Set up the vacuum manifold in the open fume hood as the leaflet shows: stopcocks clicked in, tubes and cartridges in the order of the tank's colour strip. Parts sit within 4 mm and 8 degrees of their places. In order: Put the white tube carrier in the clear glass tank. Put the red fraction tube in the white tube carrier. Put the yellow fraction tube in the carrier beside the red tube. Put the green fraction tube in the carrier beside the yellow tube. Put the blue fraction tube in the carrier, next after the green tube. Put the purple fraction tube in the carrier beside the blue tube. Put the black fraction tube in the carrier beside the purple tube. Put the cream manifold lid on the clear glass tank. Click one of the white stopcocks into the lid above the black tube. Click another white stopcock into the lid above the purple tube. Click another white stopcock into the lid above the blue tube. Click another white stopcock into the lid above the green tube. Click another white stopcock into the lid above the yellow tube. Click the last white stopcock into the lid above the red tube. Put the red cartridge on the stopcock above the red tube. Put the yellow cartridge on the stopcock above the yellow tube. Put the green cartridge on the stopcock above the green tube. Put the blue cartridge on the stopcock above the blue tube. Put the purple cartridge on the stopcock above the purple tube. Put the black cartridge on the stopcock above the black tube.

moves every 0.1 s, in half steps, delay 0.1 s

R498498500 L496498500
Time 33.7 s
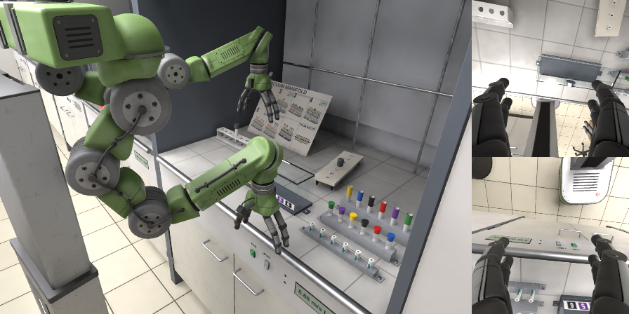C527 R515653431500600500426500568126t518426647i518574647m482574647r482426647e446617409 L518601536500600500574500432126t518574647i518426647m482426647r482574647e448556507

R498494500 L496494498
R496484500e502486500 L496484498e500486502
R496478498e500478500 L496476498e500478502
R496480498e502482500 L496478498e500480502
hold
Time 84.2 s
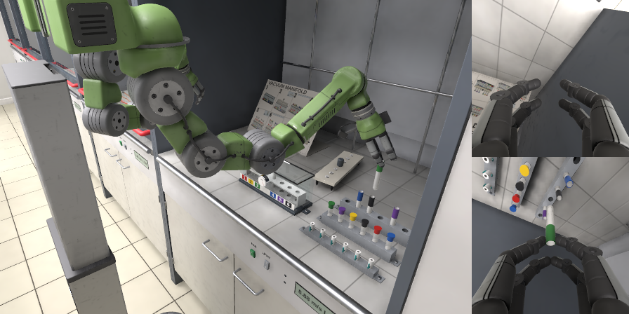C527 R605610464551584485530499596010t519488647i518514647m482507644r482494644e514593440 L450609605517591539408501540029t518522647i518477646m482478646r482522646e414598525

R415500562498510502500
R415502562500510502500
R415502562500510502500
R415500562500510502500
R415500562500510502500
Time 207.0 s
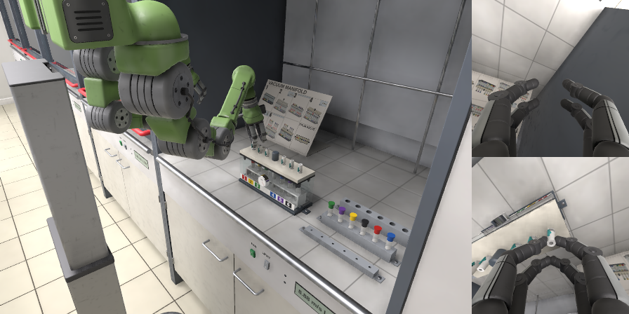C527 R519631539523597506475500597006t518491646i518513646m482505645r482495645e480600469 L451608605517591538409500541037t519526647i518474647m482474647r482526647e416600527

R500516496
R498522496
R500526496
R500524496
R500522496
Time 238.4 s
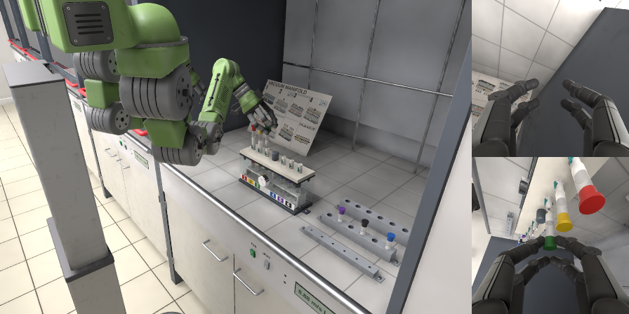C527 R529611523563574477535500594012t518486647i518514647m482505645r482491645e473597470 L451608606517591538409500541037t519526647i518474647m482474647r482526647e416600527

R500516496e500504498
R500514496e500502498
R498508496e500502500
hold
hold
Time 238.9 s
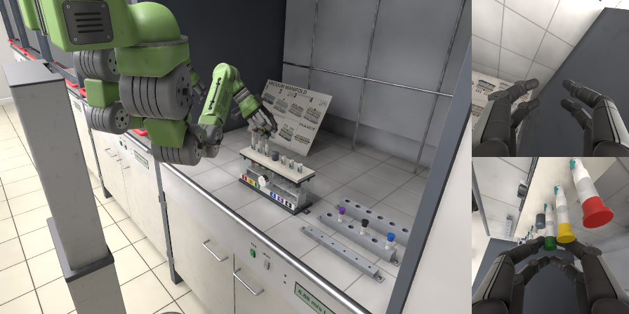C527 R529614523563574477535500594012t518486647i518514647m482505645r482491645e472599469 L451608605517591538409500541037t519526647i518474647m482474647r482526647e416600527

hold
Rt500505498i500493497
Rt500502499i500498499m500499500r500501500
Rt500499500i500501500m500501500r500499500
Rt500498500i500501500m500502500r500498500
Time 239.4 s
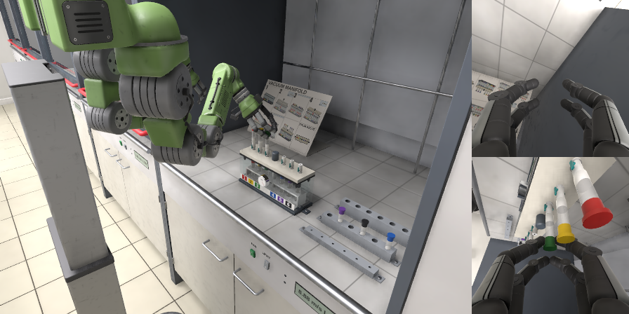C527 R529614523563574477535500594013t518486647i518514647m482505645r482491645e472599469 L451608606517591538409500541037t519526647i518474647m482474647r482526647e416600527

R500500496t500498500i500502500m500503500r500498500
Rt500498500i500502500m500503500r500497500
Rt500495500i500505500m500508501r500494501
Ri500506500m500511501r500492501
Ri500504499m500510501r500493501
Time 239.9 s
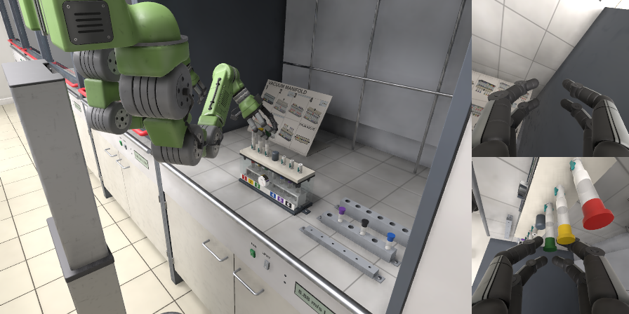C527 R529614523563574477535500594022t518481647i518518647m482512645r482486645e472599469 L451608606517591538409500541037t519526647i518474647m482474647r482526647e416600527

Rm500507501r500495501
hold
Rt500500499
R500496496r500499500
R500480496m500501500
R501462494r500499500
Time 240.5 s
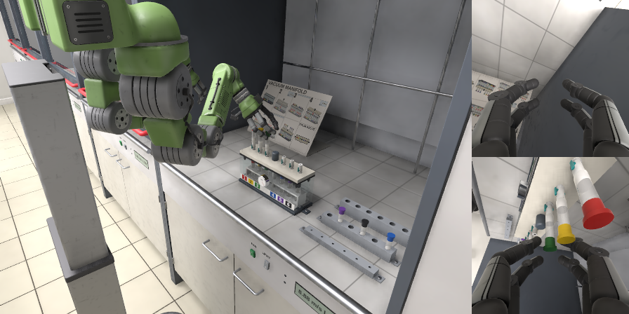C527 R529614523563574477535500594026t518479646i518521646m482520646r482480647e472599469 L451608606517591538409500541037t519526647i518474647m482474647r482526647e416600527

R516458478m500501500r500499500
R532466457
R549484439
R562502426
R565510422
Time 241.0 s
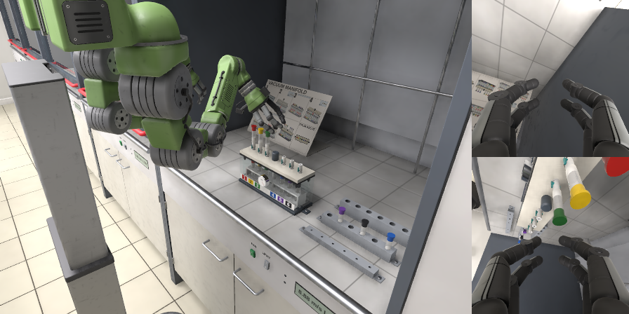C527 R535606516563574477534500594026t518479646i518521646m482521646r482479647e475597465 L451608606517591538409500541037t519526647i518474647m482474647r482526647e416600527

R565512424
R563512424
R563512424
R563514424
R563516424
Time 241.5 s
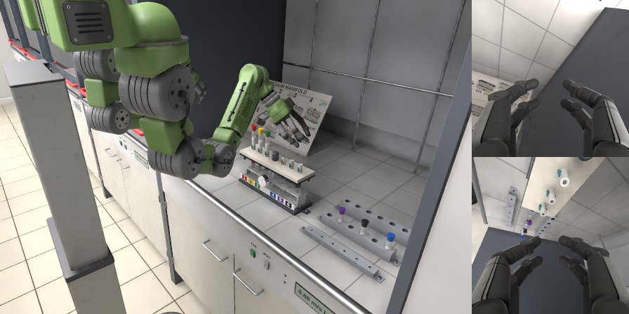C527 R553610495563574477535500594026t518479646i518521646m482521646r482479647e482606454 L451608606517591538409500541037t519526647i518474647m482474647r482526647e416600527

R563520422
R563524424500500500500
R562530426
R560534426
R558538427
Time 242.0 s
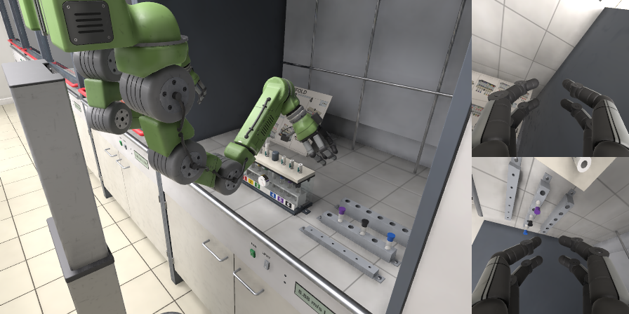C527 R571616475562575477535500594026t518479646i518521646m482521646r482479647e488613443 L451608605517591538409500541037t519526647i518474647m482474647r482526647e416600527

R556540429
R556542431
R556546431
R554546431500500500500
R554546431
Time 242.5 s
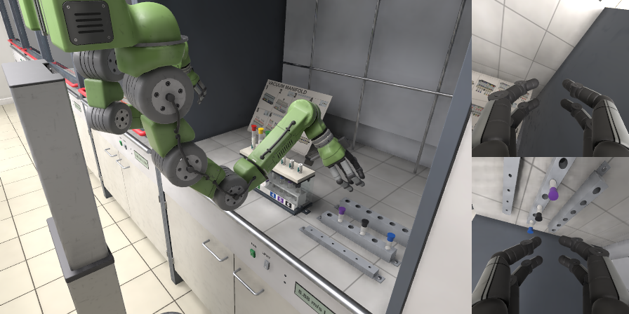C527 R587628455562575477535500594026t518479646i518521646m482521646r482479647e490617433 L451608605517591538409500541037t519526647i518474647m482474647r482526647e416600527

R554546433
R554546433
R552544435
R549542439
R538532452
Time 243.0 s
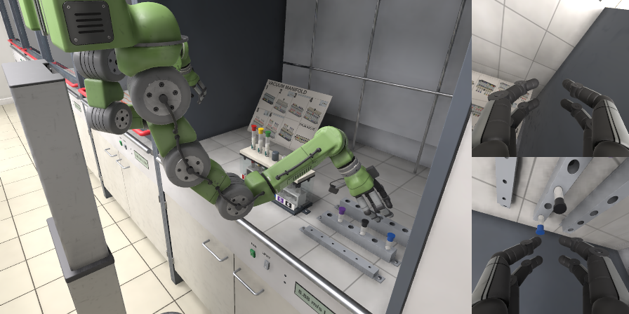C527 R602641437562575477535500594026t518479646i518521646m482521646r482479647e495618426 L452608605517591538409500541037t519526647i518474647m482474647r482526647e416600527

R525520468
R511510483
hold
hold
hold
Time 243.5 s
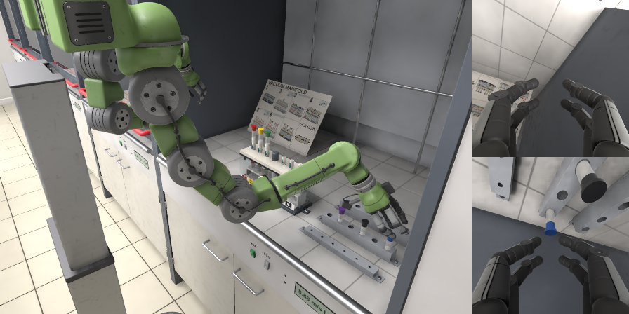C527 R609647429562575477535500594026t518479646i518521646m482521646r482479647e497618423 L452608605517591538409500541037t519526647i518474647m482474647r482526647e416600527

hold
hold
hold
R498498502
hold
hold
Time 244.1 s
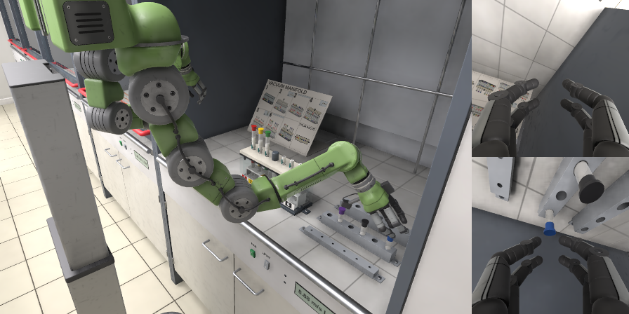C527 R609646430562575477535500594026t518479646i518521646m482521646r482479647e497618423 L452608605517591538409500541037t519526647i518474647m482474647r482526647e416600527

hold
R500512496
R500526496
R500530496
R500526498502500498500t500502500i500498500m500498500r500503500
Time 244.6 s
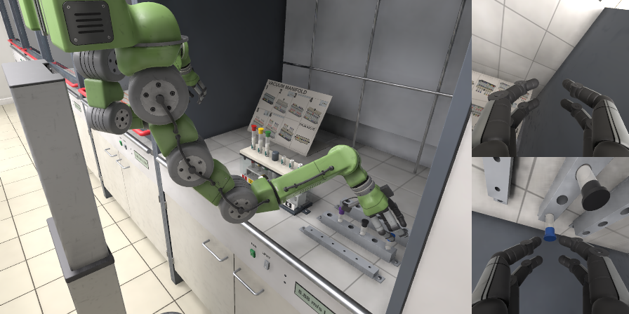C527 R609650430562575477535500594026t518479646i518521646m482521646r482479647e497618423 L451608605517591538409500541037t519526647i518474647m482474647r482526647e416600527

R498516498t500504500i500496500m500495500r500505500
R498506498500500500500t500504500i500496500r500505500
Rt500504500i500495500m500495500r500505500
Rt500504500i500496500m500495500r500505500
R498500498t500504500i500496500m500495500r500505500
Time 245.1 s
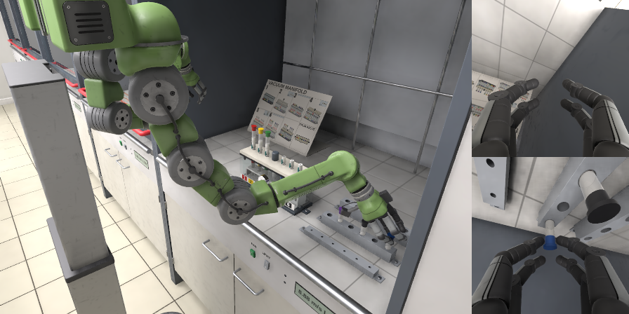C527 R609653429563575477535500594016t518484646i518516646m482516647r482485647e496619423 L451608605517591538409500541037t519526647i518474647m482474647r482526647e416600527

Rt500504500i500495500m500495500r500505500
Rt500502499i500496498m500497498r500503498
Rt500503498i500493497m500495497r500505497
R498496500m500497498
R498478500t500506498i500493498m500496499r500504499
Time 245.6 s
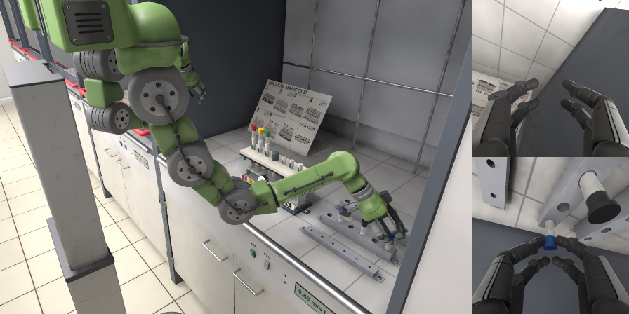C527 R609653429563575477535500594013t518485646i518514646m482509644r482492644e496619423 L451608605517591538409500541037t519526647i518474647m482474647r482526647e416600527

R498456498
R498436498m500498500
R498422498
R498406500
R493398507
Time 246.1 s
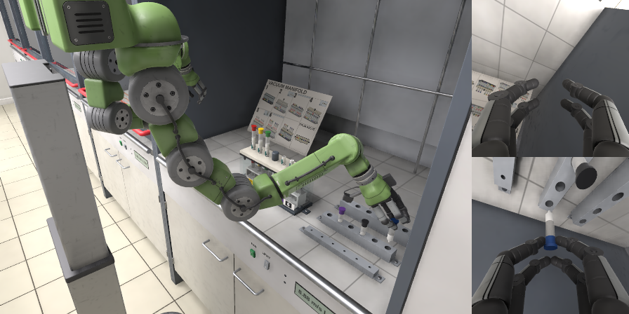C527 R609638429563574477535499594012t518486646i518515647m482507645r482493644e498617424 L452608605517591538409500541037t519526647i518474647m482474647r482526647e416600527

R476406524
R458422544
R443442561
R434460572
R431470577
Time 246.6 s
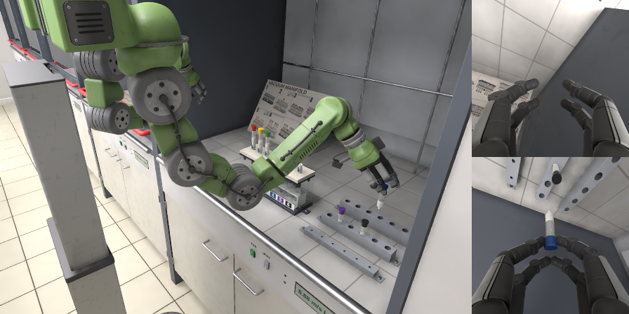C527 R599617441563574477535499594012t518486646i518515647m482507645r482493644e500613429 L452608605517591538409500540037t519526647i518474647m482474647r482526647e416600527

R429474577
R429476577
R431476577
R430474575
R428474575
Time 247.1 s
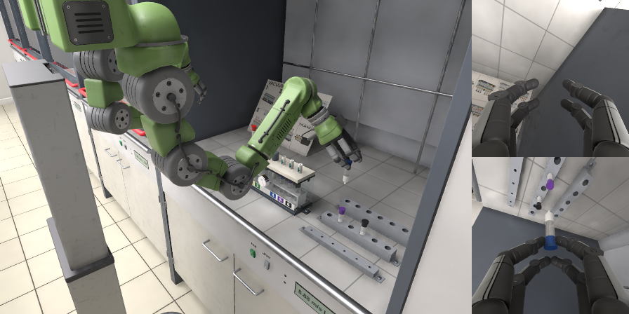C527 R580610462563574477535499594012t518486646i518515647m482507645r482493644e493611438 L451608605517591538409500540037t519526647i518474647m482474647r482526647e416600527

R429476577
R431478579
R431482579
R429488579
R431494579
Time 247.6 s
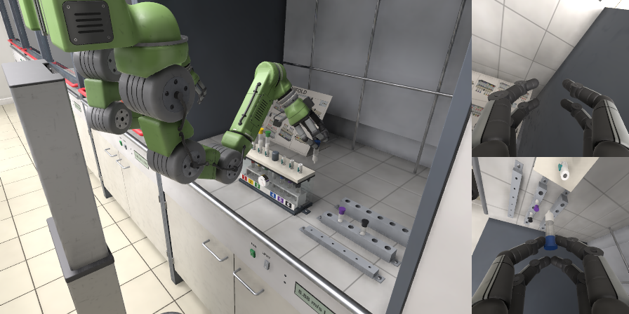C527 R561604484563574477535499594012t518486646i518515647m482507645r482493644e487606448 L451608605517591538409500540037t519526647i518474647m482474647r482526647e416600527

R433496578
R435498576
R438502568t500504499i500491497
R456514546e482488522
R478524522e489502507
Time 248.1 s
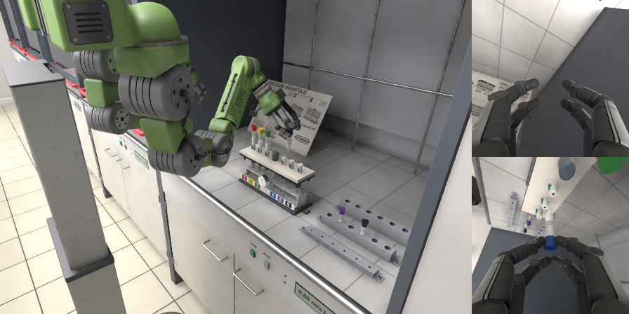C527 R544605505563574477535500594012t518486646i518514647m482507645r482493644e480600459 L451608606517591538409500540037t519526647i518474647m482474646r482526647e416600527

R492518505e496506502
Re500504500
hold
hold
hold
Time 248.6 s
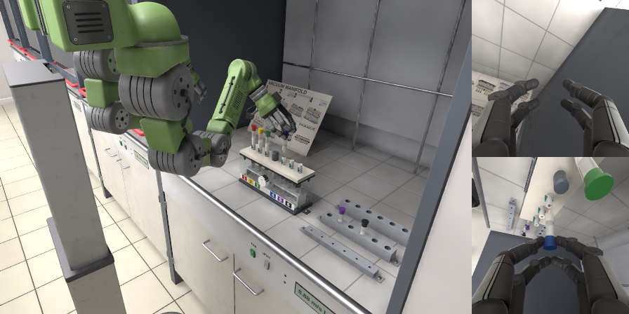C527 R542608507563574477535500594012t518485647i518514646m482507645r482493644e478601460 L452608605517591538409500541037t519526647i518474647m482474647r482526647e416600527

hold
Ri500493498
R499498494
hold
hold
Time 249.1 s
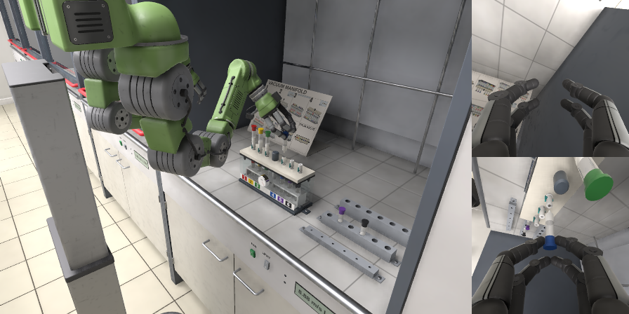C527 R542608507563574477535500594012t518486647i518514647m482507645r482493644e478601460 L451608606517591538409500541037t519526647i518474647m482474647r482526647e416600527

hold
hold
R498508498
R498516498
R500518498
R500518498
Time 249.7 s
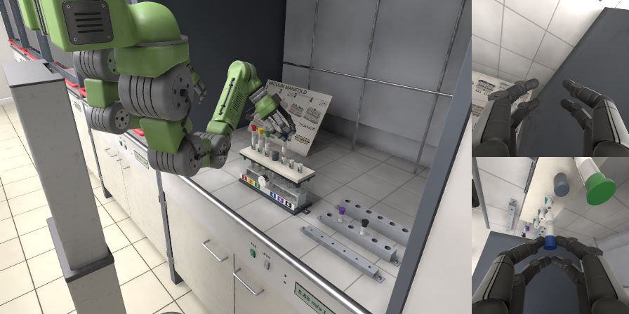C527 R542610507563575477535500594012t518486647i518514647m482507645r482493644e478602459 L451608606517591538409500541037t519526647i518474647m482474647r482526647e416600527

R500520496
R500516496
R500508496
hold
hold
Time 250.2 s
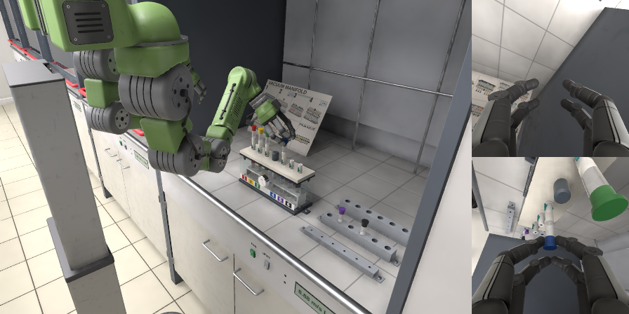C527 R542614507563574477535499594012t518486647i518514647m482507645r482493644e478605459 L451608605517591538409500541037t519526647i518474647m482474647r482526647e416600527

Rt500503499i500496499m500499500r500501500
R500502498t500499500i500499500m500499500r500501500
Ri500501500m500501500r500499500
R500500496t500498500i500502500m500502500r500498500
Rt500498500i500503500m500503500r500497500
Rt500497500i500503500m500503500r500497500
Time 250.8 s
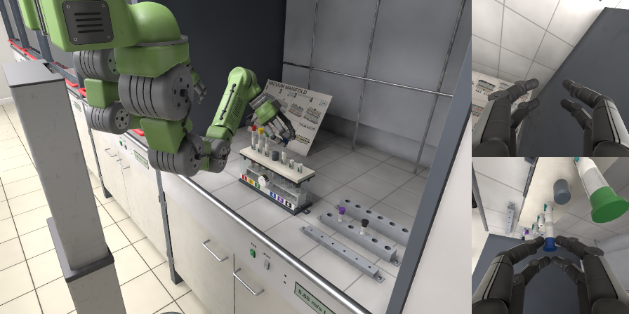C527 R542614507563575477535500594016t518484647i518516647m482509645r482492645e478605459 L451608606517591538409500541037t519526647i518474647m482474647r482526647e416600527

Rt500495500i500505500m500509501r500491501
Rt500497499m500509501r500490501
Rm500508501
Rm500505501r500495501
R500488496
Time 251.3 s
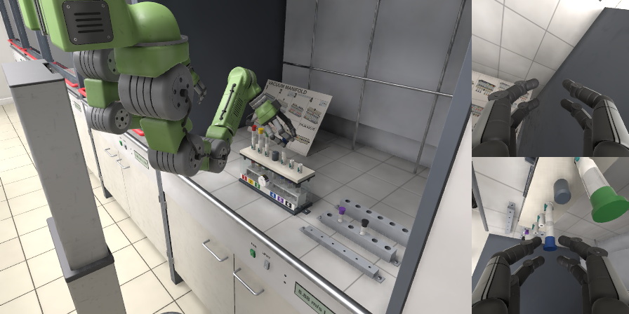C527 R542614507563575477535500594025t518479646i518521647m482519646r482481646e478605459 L451608606517591538409500541037t519526647i518474647m482474647r482526647e416600527

R500470496t500500501
R509460485t500499500m500501500r500498500
R525464468500498500500t500499500m500501500
R545480448
R560502430500498500500
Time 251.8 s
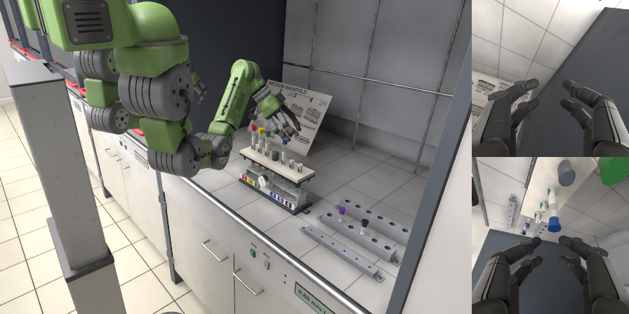C527 R546607503563575478534500594027t518478646i518521647m482521647r482479646e479602458 L451608606517591538409500541037t519526647i518474647m482474647r482526647e416600527

R565516424500496500500
R565524424500496500500
R564530426500496498500
R560540428500496498500
R556548433500496500500
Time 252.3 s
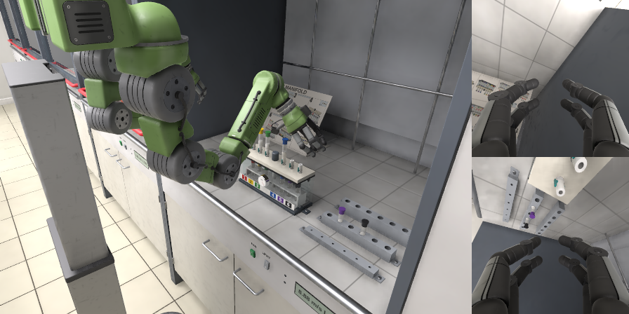C527 R564613483563575480531500595027t518478646i518521647m482521647r482478646e485610447 L452608605517591538409500541037t519526647i518474647m482474647r482526647e416600527

R551558439500496500500
R547570444500496498500
R542578448500496498500
R536578455
R534578457502496498500
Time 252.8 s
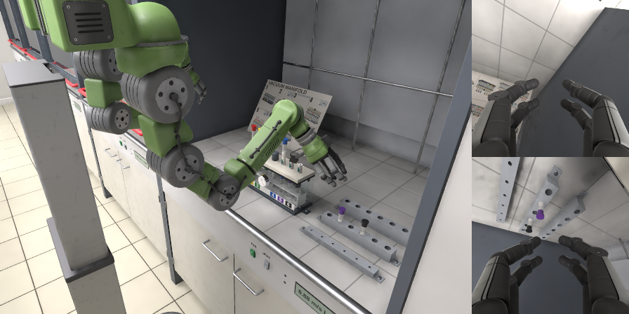C527 R577632468564575482527500596027t518478646i518521647m482521647r482478646e485618435 L451608605517591538409500541037t519526647i518474647m482474647r482526647e416600527

R527568463
R518550474500496500500
R511530483
hold
R500502498
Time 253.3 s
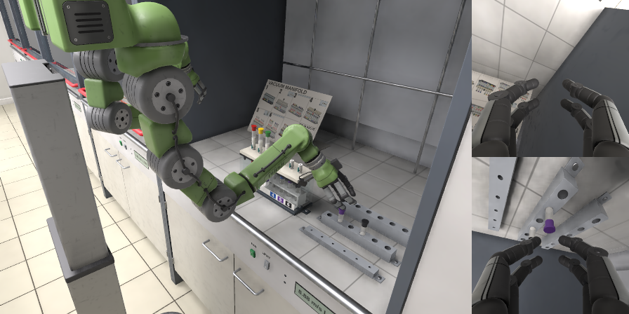C527 R583646461564575484525500597027t518478646i518521647m482521647r482478646e483622429 L451608605517591538409500541037t519526647i518474647m482474647r482526647e416600527

hold
hold
R498514498
R498530498
R498534498
R500528498t500502500i500496499m500497500r500502500
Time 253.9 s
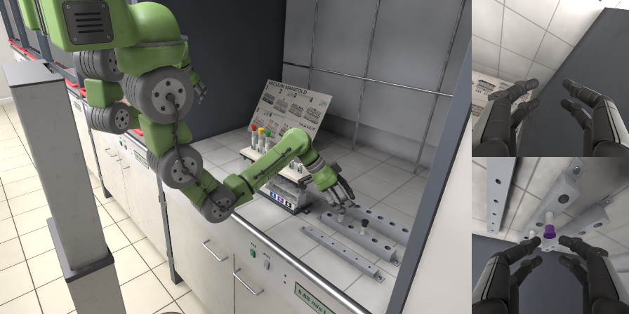C527 R583649461565575483525500597027t518478646i518521647m482521647r482478646e482623428 L451608605517591538409500541037t519526647i518474647m482474647r482526647e416600527

R500518498t500504500i500494499m500495500r500504500
R498506498500500498500r500504500
Rt500504500i500495500m500495500r500504500
Rt500504500i500496500m500495500r500504500
Rt500504500i500496500m500495500r500504500
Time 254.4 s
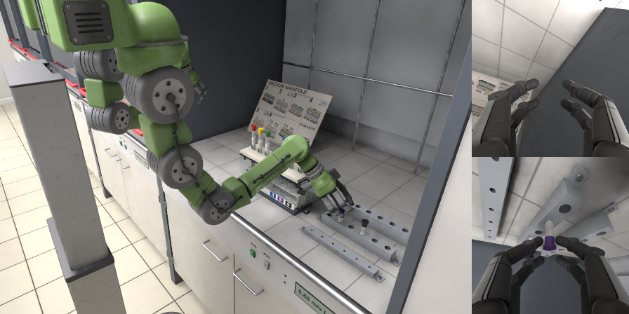C527 R583653461565574483525500597017t518482646i518515646m482516647r482482646e481624428 L451608605517591538409500541037t519526647i518474647m482474647r482526647e416600527

Rt500499500i500500501m500495500r500504500
Ri500501500r500504500
R500500498i500500499r500504500
R500496498t500505499i500493498m500496498r500503499
R500478496t500506498i500491497m500494497r500504497
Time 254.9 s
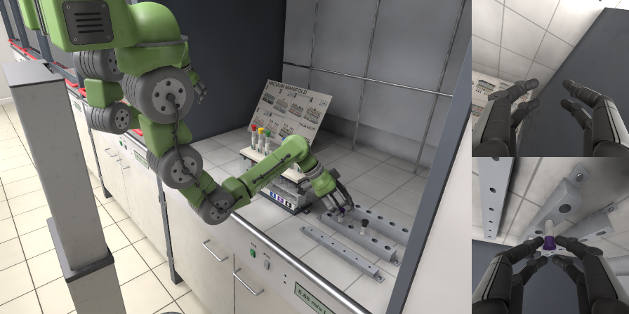C527 R583653461565574483525500597016t518483646i518515647m482510647r482488646e481624428 L451608605517591538409500541037t519526647i518474647m482474647r482526647e416600527

R498456496r500503498
R498436498
R498422500
R498406500
R494398505
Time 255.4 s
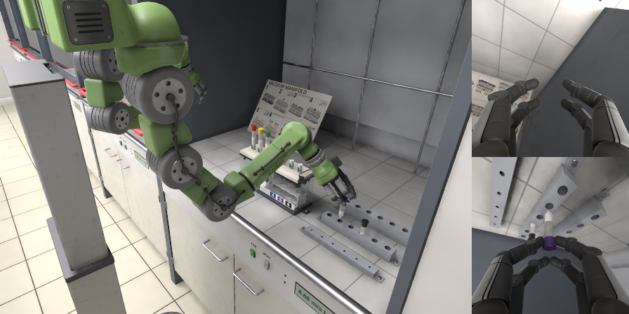C527 R583640461565574484525500597012t518485646i518513646m482506644r482491644e483622430 L451608605517591538409500541037t519526647i518474647m482474647r482526647e416600527

R480400518500504500500
R463408533500506500500
R448422551500508502500
R439436560500510502500
R436446566498510500500
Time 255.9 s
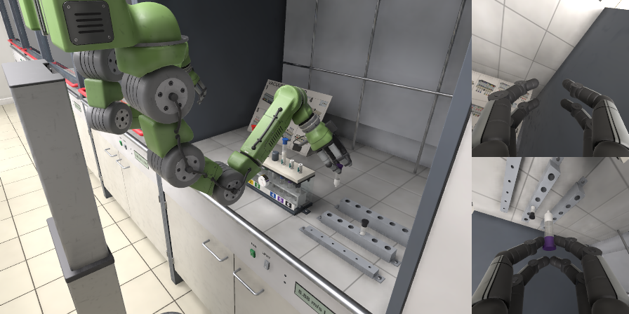C527 R576616468565574482528499596012t518485646i518513646m482506644r482491644e488614438 L452608605517591538409500540037t519526647i518474647m482474646r482526647e416600527

R432454570498508500500
R430466573500506502500
R430478575500504502500
R433488576
R436500572500502500500
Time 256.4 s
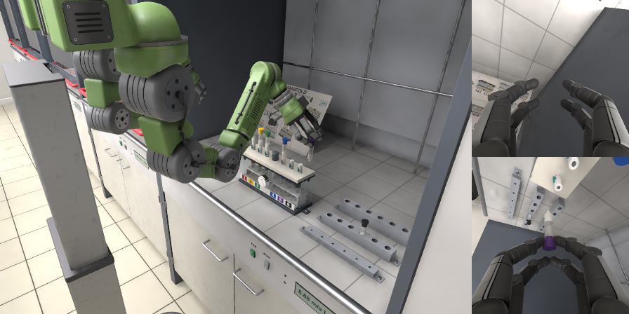C527 R558605488563574477534500594012t518485646i518513646m482506644r482491644e485606451 L451608606517591538409500540037t519526647i518474647m482474647r482526647e416600527

R456514548
R476526524
R491518507
hold
R501500494
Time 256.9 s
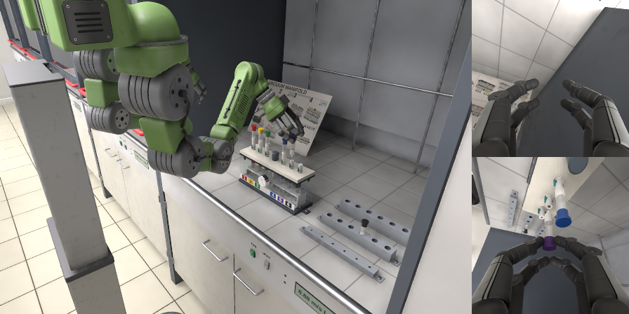C527 R548608500563574476535500594012t518485646i518513646m482506644r482491644e480604457 L451608606517591538409500540037t519526647i518474647m482474647r482526647e416600527

hold
hold
R498506498
R500514498502500498500
R500518498
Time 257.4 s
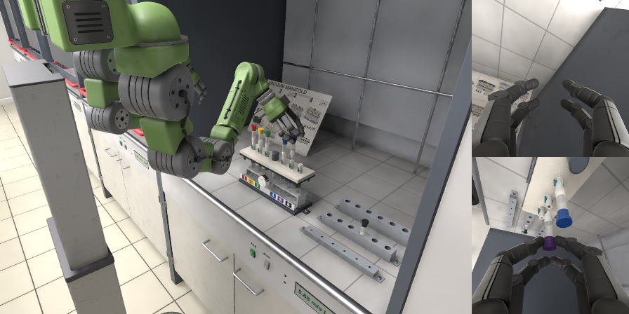C527 R548609500563574477535500594012t518485646i518513646m482506644r482491644e480605456 L451608606517591538409500541037t519526647i518474647m482474647r482526647e416600527

R500520496
R500520496
R500516496
hold
hold
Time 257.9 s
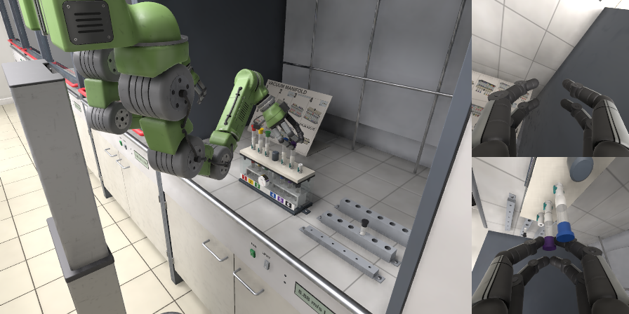C527 R548614500564574477535499594012t518485646i518513646m482506644r482491644e479608455 L451608605517591538409500541037t519526647i518474647m482474647r482526647e416600527

hold
hold
Rt500502500i500496499m500499500
Rt501500500i500499500m500499500r500501500
Rt500499500i500501500m500501500r500499500
Rt500499500i500502500m500502500r500498500
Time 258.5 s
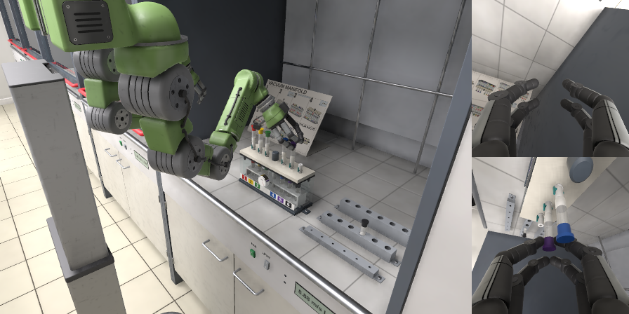C527 R548614500564574477535499594013t518484646i518513646m482506644r482491644e479608455 L451608606517591538409500541037t519526647i518474647m482474647r482526647e416600527

Rt500498500i500503500m500503500r500497500
Rt500497500i500503500m500504500r500496500
Rt500496500i500506500m500511501r500493501
Rt500498500m500511502r500492502
Rm500509502
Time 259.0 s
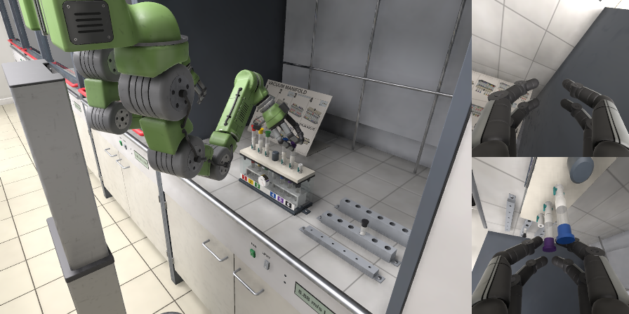C527 R548615500564574477535499594021t518480646i518517647m482511645r482486645e479608455 L451608606517591538409500541037t519526647i518474647m482474647r482526647e416600527

Rm500505501r500496501
R500490496
R500472496
R509462489t500499500i500501500m500501500r500498500
R522462472m500501500
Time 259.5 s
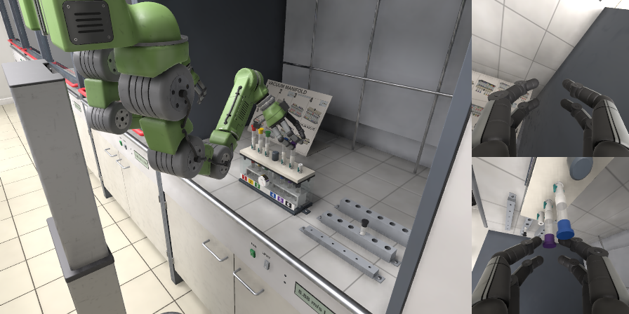C527 R548612500564574477535499594025t518479646i518521647m482520646r482480646e480607455 L451608606517591538409500541037t519526647i518474647m482474647r482526647e416600527

R538480454r500499500
R555504439
R562520428
R564528426500500500500
R560534430
